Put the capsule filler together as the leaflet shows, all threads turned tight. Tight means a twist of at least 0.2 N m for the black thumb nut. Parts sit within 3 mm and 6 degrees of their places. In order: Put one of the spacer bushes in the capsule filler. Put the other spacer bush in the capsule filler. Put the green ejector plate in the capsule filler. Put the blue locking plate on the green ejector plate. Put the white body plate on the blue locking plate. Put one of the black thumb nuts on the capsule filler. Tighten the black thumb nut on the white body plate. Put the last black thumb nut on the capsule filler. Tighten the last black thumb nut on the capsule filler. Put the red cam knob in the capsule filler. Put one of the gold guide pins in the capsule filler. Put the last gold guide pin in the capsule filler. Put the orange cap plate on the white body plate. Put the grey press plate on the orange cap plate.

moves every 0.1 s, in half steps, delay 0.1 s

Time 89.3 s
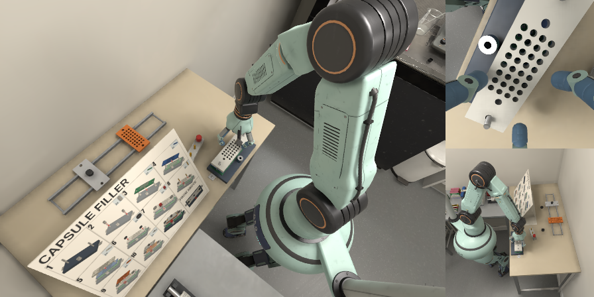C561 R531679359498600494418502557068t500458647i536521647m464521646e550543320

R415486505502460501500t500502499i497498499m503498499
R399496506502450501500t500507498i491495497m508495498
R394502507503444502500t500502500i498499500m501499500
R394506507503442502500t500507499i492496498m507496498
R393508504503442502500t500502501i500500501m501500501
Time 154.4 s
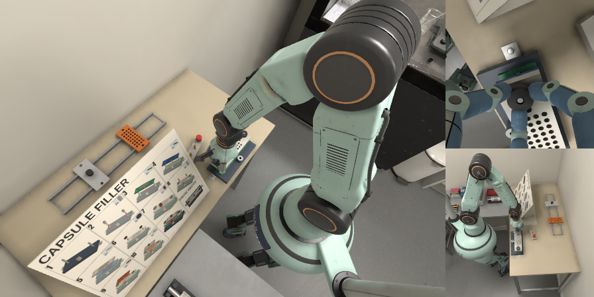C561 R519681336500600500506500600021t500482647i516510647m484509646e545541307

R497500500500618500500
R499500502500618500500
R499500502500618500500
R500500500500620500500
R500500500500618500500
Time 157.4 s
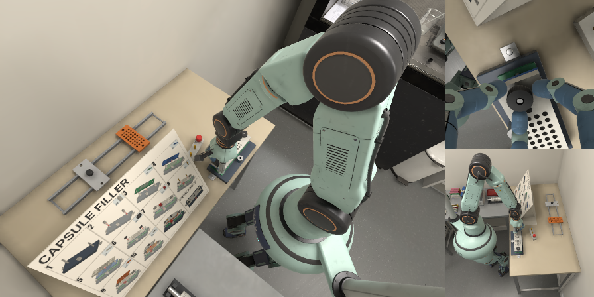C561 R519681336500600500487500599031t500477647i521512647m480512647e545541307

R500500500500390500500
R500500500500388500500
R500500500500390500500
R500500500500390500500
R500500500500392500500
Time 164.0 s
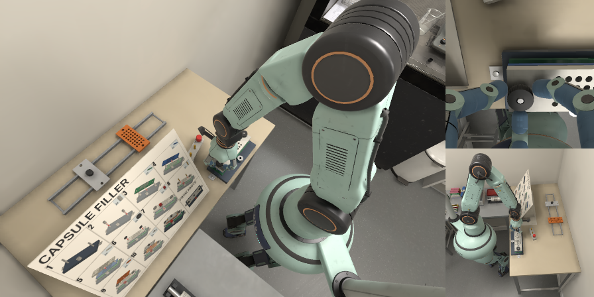C561 R519682336500600500587500550030t500477647i521511647m480512647e544541308

R500500500500382500500
R500500500500382500500
R500500500500382500500
R500500500500382500500
R500500500500384500500
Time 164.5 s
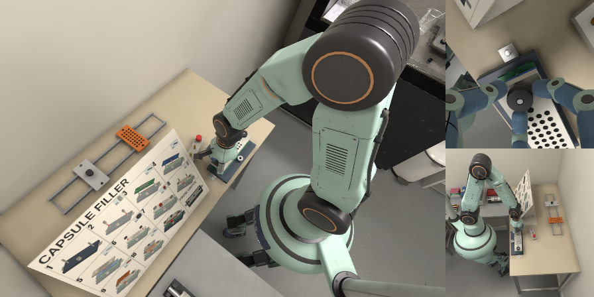C561 R519682336500600500495500600031t500477647i521511647m480512647e544541308

R500500500500382500500
R500500500500382500500
R500500500500382500500
R500500500500382500500
R500500500500384500500
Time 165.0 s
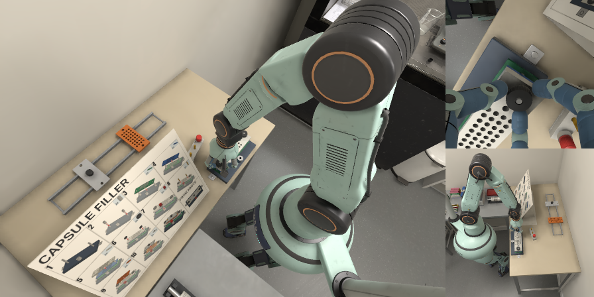C561 R519682336500600500408500540031t500477647i521511647m480512647e544541308

R500500500500384500500
R500500500501382498500
R500500500501382498500
R500500500500382500500
R500500500500384500500
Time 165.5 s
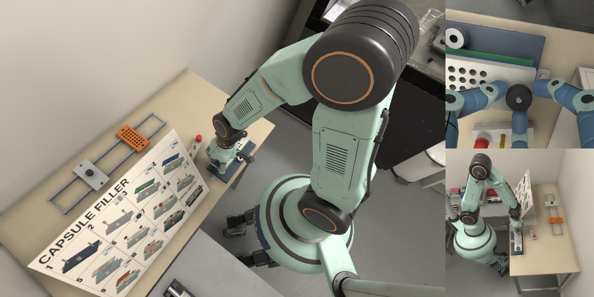C561 R519682336500600500423500436031t500477647i521511647m480512647e544541307

R500500500500384500500
R500500500500382500500
R500500500500382500500
R500500500500390500500
R500500500500432500500
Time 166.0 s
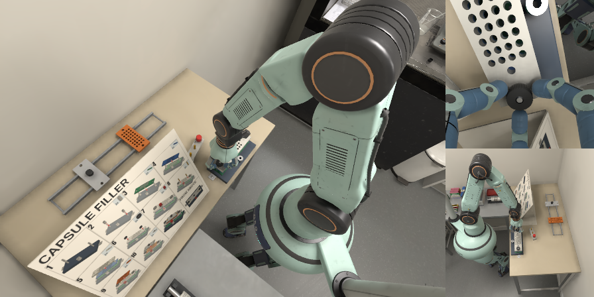C561 R519682336500600500521500402031t500477647i521511647m480512647e544541308

R500500500500476500500
hold
hold
R500500500500504500500t500506500i495497500m505497500
R500500500500508500500
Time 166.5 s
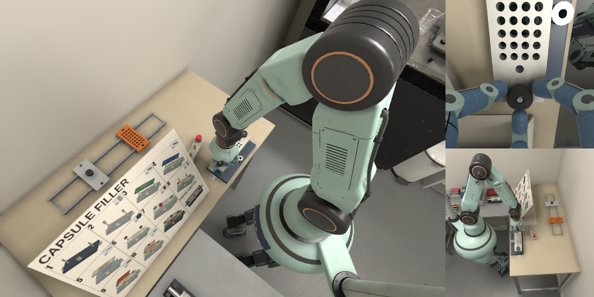C561 R519682336500600500540500408030t500477647i521511647m480512647e544541308

R500500500500510500500t500506500i494497500m505497500
R500500500500518500500t500500499i499500499m505497499
R500500500500552500500t500507497i492496496m507496496
R500502500500588500500t500517491i479489487m519488488
R500500500500606500500t500522489i473486483m524485483
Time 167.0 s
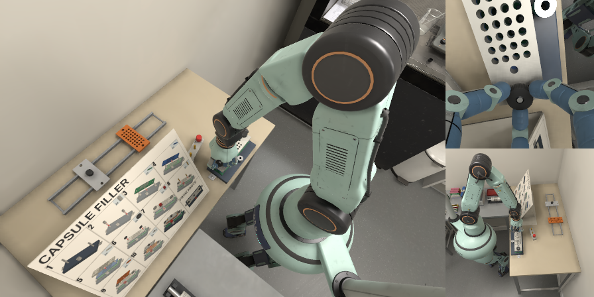C561 R519682336500600500511500401022t500481647i518509647m485509647e544541308

R500500500500608500500t500523488i471485481m526484481
R500500500500608500500t500525486i469484478m529482478
R500498500500608500500t500527484i466483475m531480475
R498498499500608500500i466484476
R498498499500606500500
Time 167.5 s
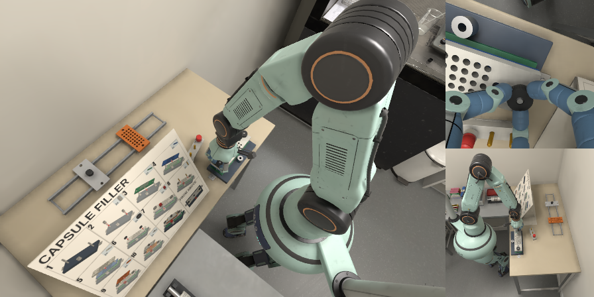C561 R519682336500600500421500438019t500483646i516507646m486509646e544541308

R498498499500608500500
R498498499500610500500
R500498500500610500500
R500498500500608500500
R500498500499608502500
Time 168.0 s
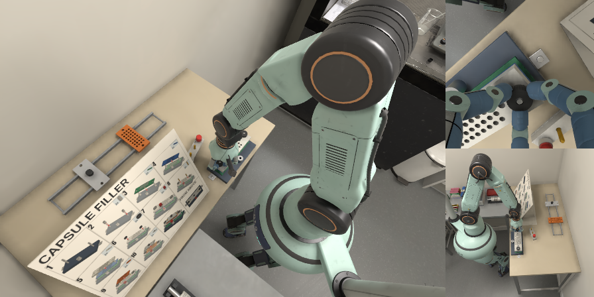C561 R519682336500600500406500535019t500483646i516507646m485509646e544541308

R500498500499608502500i466485476m532479474
R500498500500608500500
R498498499500608500500
R500498500500608500500
R500498500500604500500
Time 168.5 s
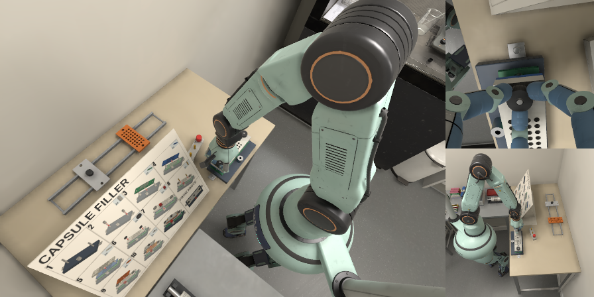C561 R519682336500600500480500598019t500483646i516508646m485509646e544541308

R500498500500586500500t500524486i469487479m529481477
R500498500500566500500t500519490i474491485m523483484
R500498500500558500500t500520489i472490483m525482482
R500498500500556500500t500523487i469489480m527480478
R500498500500556500500t500525485i466487476m530478475
